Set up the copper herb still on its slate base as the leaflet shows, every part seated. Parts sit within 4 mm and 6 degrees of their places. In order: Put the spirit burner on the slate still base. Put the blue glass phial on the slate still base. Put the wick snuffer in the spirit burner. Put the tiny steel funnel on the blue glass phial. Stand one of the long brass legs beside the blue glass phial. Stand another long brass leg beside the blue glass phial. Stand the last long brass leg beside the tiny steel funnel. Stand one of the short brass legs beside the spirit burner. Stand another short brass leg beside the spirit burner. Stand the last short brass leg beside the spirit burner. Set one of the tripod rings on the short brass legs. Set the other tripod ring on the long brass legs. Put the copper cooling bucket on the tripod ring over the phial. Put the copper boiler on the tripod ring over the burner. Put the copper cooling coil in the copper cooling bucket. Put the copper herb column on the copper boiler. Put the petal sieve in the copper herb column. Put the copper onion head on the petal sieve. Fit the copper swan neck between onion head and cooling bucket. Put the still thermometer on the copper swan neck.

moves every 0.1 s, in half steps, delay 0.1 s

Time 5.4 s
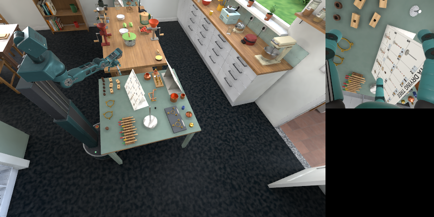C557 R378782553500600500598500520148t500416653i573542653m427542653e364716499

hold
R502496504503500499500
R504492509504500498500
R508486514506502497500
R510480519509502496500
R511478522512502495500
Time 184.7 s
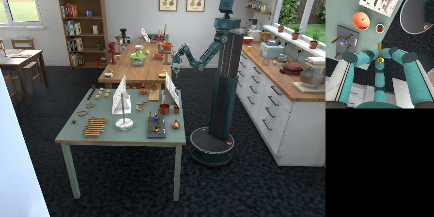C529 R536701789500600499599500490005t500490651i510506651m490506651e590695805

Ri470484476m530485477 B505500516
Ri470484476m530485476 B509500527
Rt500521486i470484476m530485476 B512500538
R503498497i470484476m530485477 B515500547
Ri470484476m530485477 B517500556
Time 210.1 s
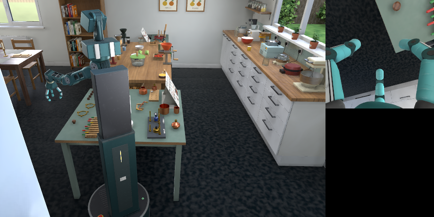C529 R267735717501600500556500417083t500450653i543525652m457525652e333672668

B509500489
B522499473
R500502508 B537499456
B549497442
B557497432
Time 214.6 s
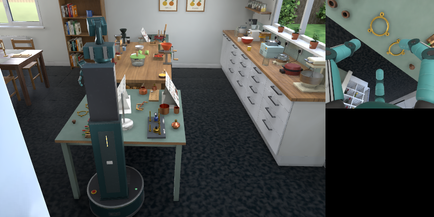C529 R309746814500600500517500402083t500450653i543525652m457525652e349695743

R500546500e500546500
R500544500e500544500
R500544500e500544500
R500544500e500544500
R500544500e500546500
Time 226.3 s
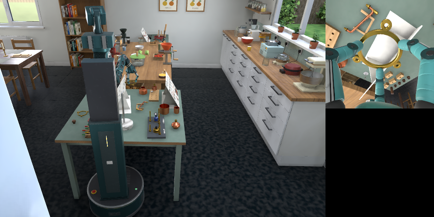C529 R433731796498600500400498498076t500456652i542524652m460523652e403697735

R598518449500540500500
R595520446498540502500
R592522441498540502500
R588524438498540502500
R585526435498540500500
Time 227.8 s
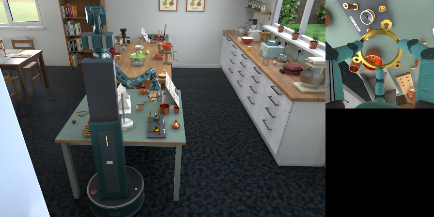C529 R488751743496600501448497585076t500456652i542524652m460523652e431701714

R521524398498540500500
R514526396500540498500
R507528397498540498500
R503532396498540500500
R499538399498540500500
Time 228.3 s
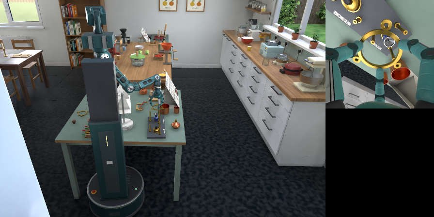C529 R492758717498600502481498598076t500456652i542524652m460523652e432705702

R495544405498540500500
R493548414497538497500
R495548423497538497500
R494546435498536498500
R496542448498532500500
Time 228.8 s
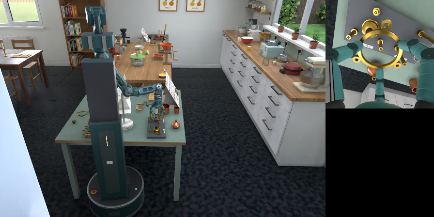C529 R491772693500600501519499598076t500456652i542524652m460523652e431707692

R497534467498520500500
R500522484498510500500
R499510496
hold
R498498500500500500500
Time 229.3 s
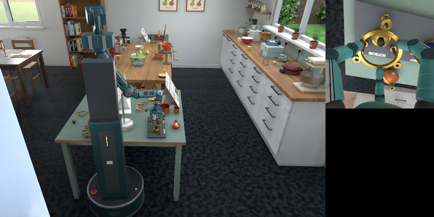C529 R490777688500600500529500596076t500456652i542524652m460523652e432706691

hold
hold
R500502502
R497504503
R497506503
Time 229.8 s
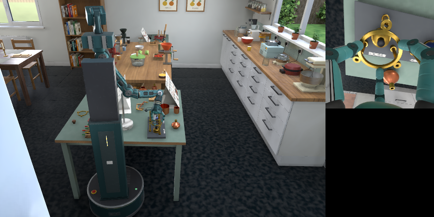C529 R490778689500600500529500596076t500456652i542524652m460523652e432706691

R497506503500502498500
R498508502
R498508500
R500508500
R500508500
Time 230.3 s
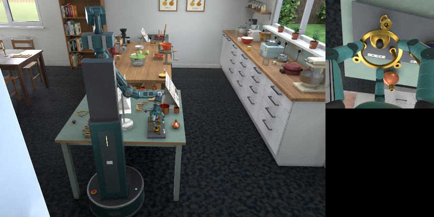C529 R490780689501600500529500596076t500456652i542524652m460523652e432707691

R500508500
R500506500
hold
R500500500
hold
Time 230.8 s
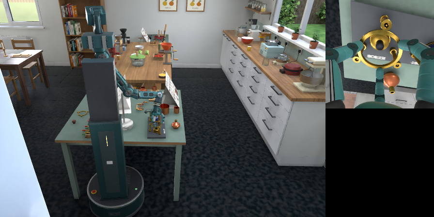C529 R490781689501600500529500596076t500456652i542524652m460523652e433706691

hold
R500500500i464479486
Rt500521495i472484492m527484492
Rt500504499i490494498m509495498
Rt500492500i504502500m495503500
Rt500490500i506503500m493504500
Rt500489500i507504500m492505500
Rt500495500i504502500m495503500
Rt500499500m499501500
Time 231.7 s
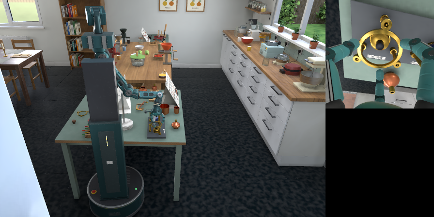C529 R490781689501600500529500596092t500446652i547527652m453527653e433706691

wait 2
R500498502
R500492508500496500500
R502484517500490500500t500503500i498499500m502499500
R504470536500480500500t500504500i496497500m504498500
R505458557500472500500t500513499i484491498m516491498
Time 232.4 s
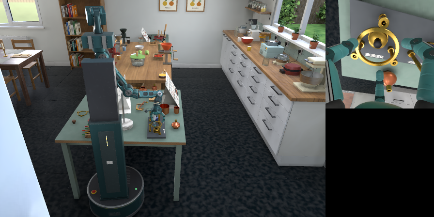C529 R490778693501600500523499597089t500448652i546526652m454526653e432706693

R505450575498466500500t500501500i499499500m501499500
R505448585500462502500t500499500i501501500m499501500
R504446591500460502500
R501446595500458502500
R496448600500460502500
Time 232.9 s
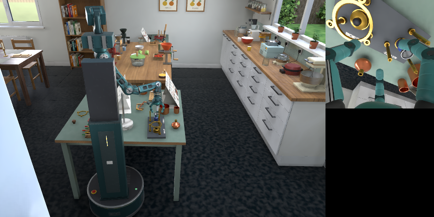C529 R491765714500600499489501599083t500450652i543525652m457525652e431705702

R491452601502460502500
R487456602502460500500
R479460600502460502500
R473462599502460502500
R468466595502460502500
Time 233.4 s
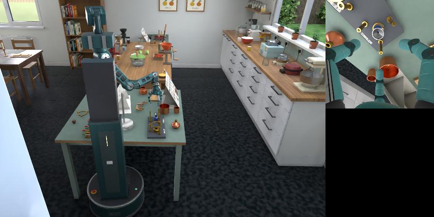C529 R486753742498600499452500588083t500450652i543525652m457525652e430701714

R463468590502460500500
R457470587502458500500
R453470581502458502500
R447470578502460502500
R442470573502460502500
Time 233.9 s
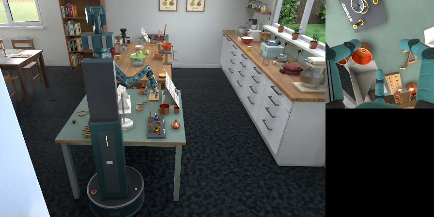C529 R476746762497600499426499568083t500450652i543525652m457525652e424699723

R437472570500460500500
R432472564500460500500
R429472560502460500500
R426472555502460502500
R420474551502460502500
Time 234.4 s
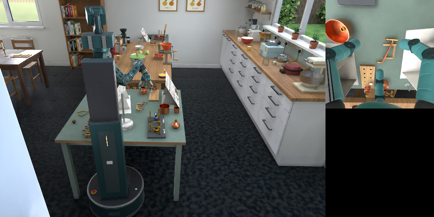C529 R459739778498600499407498537083t500450652i543525652m457525652e415699729

R417476549502460500500
R414478544500460500500
R411480539500460500500
R408482534500460500500
R407486530502460500500
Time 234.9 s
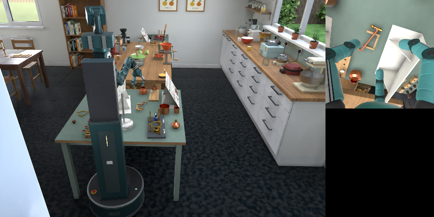C529 R434733790499600498400499499083t500450652i543525652m457525652e404700731

R406488526502460500500
R403492521500460500500
R400496516500460500500
R399500512500460502500
R397504509502460502500
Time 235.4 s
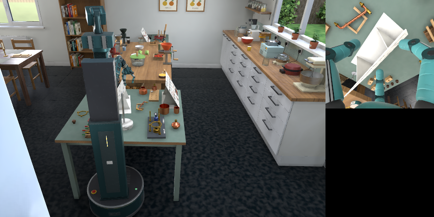C529 R412731794500600498406499467083t500450652i543525652m457525652e393702730

R396508505502460500500
R397512501502460500500
R398514497500460500500
R397516493500460500500
R396518488502460502500
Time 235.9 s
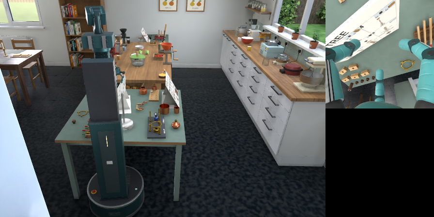C529 R385734794501600498423500436083t500450652i543525652m457525652e383705725

R397520484502460502500
R395522482500460500500
R395522482500460500500
R396522478502458502500
R397520474502458502500
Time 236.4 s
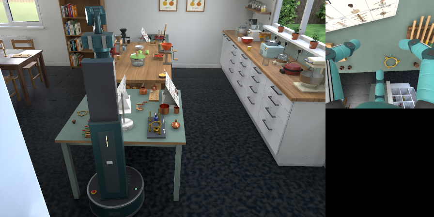C529 R359740790501600499451500413083t500450652i543525652m457525652e374707719

R398518470502460502500
R398518470502460502500
R398516470500460502500
R398514470500460500500
R398514470500460500500
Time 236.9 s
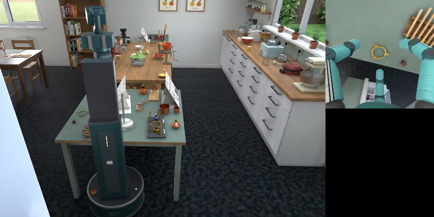C529 R332744782501600500484500401083t500450652i543525652m457525652e366707715

R398516468502460502500
R402518469502460502500
R406522470500460502500
R415528476500462502500
R430534484500464502500
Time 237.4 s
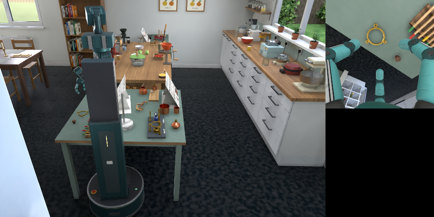C529 R308749775501600500520500402083t500450652i543525652m457525652e358704713

R451530491500472502500
R470522495500482502500
R486510499
hold
R500500500
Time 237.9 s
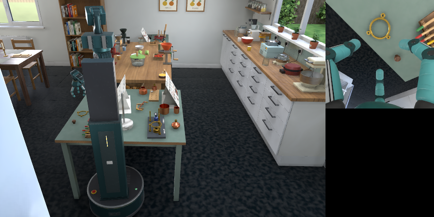C529 R300754774500600500534500406083t500450652i543525652m457525652e355703713

R500500500500500500500
hold
R500502500
R502508500e502508500
R502518500e502520500
R500530500e500532500
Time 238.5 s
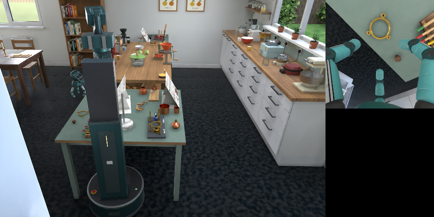C529 R300756774500600500534500406083t500450652i543525652m457525652e355705713

R500542500e500540500
R500552500e500544498
R500554500e502546498
R500550500e500546500
R500546500e500546500
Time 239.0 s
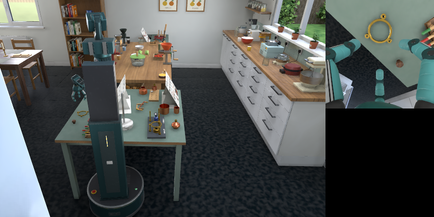C529 R300770774500600500534500406083t500450652i543525652m457525652e355715713

R500544500e500546500
R500544500e500546500
R500542500e500546500
R500546500e500546500
R500544500e500546500
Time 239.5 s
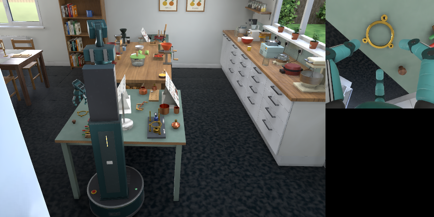C529 R300781773500600500534500406083t500450652i543525652m457525652e355727713

R500544500e500546500
R500544500e500546500
R500546500e500546500
R500544500e500546500
R500536500e500546500
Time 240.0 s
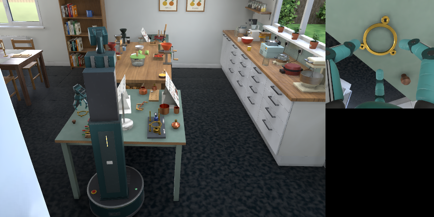C529 R300792773500600500534500406083t500450652i543525652m457525652e355739713

R500522500e500534500
hold
hold
hold
hold
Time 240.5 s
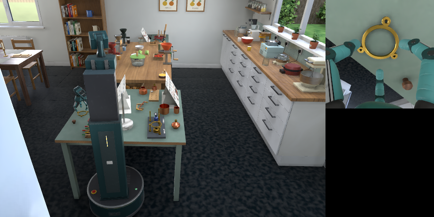C529 R300794774500600500534500406083t500450652i543525652m457525652e355743713

R500504500
R502516500
R502532500
R502542500
R502544500
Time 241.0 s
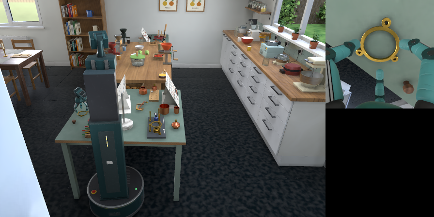C529 R300800774500600500534500406083t500450652i543525652m457525652e356743713

R500532500
R500518500
R500506500
hold
hold
hold
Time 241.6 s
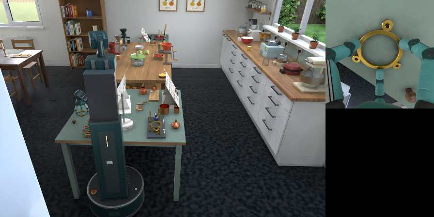C529 R301804774500600500534500406083t500450652i543525652m457525652e356743713

hold
R500504500i501501501
R500506500t500503500i498499500m502499500
R500506500t500505500i496498500m504498500
hold
Rt500505500i496498500m504498500
R500508500t500505500m504497500
Rt500505500i496498500
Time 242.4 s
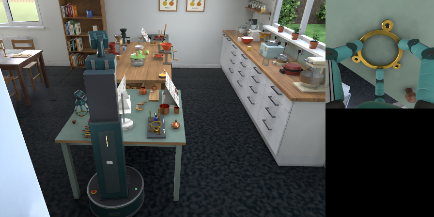C529 R300804774500600500534500406077t500456653i542524652m459524652e355743713

Rt500501500i500500501
R500506500m504498500
Rm504498500
Rt500506499i493496499m507496499
Rt500517496i479488495m521488495
Rt500527492i466481489m533481488
Rt500530490i463479486m536479485
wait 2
R503498503
R507484506
R517456514500506500500
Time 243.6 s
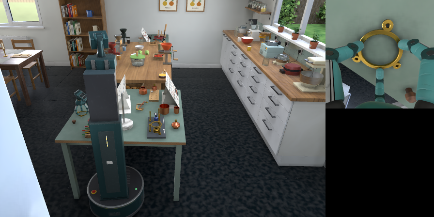C529 R301804774500600500534500406076t500456652i542524652m460523652e356744713

R527430525500510500500
R539410534500514502500
R544402539500514500500
R547398544500516500500
R547398544500516500500
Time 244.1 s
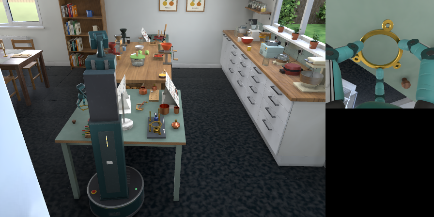C529 R309784781500600500524500403076t500456652i542524652m460523652e358742718

R548400542500516500500
R548400542500516498500
R547398544500516498500
R547398544498516500500
R548400542498516500500
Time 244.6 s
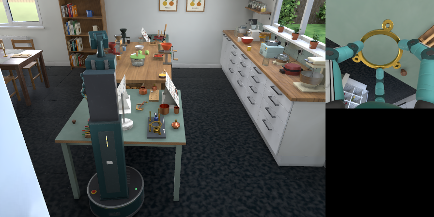C529 R323756793499600500509500400076t500456652i542524652m460523652e357734730

R548400542500516500500
R546402539500516498500
R545410537500514498500
R533430528500512500500
R522454519500508500500
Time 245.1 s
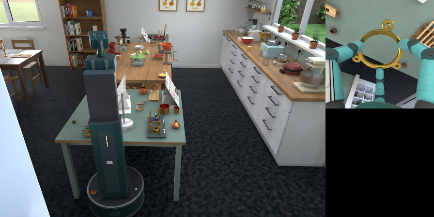C529 R334734803499600500496500400076t500456652i542524652m460523652e357721743

R510478509
R503492503
hold
hold
B499500501
B497500504
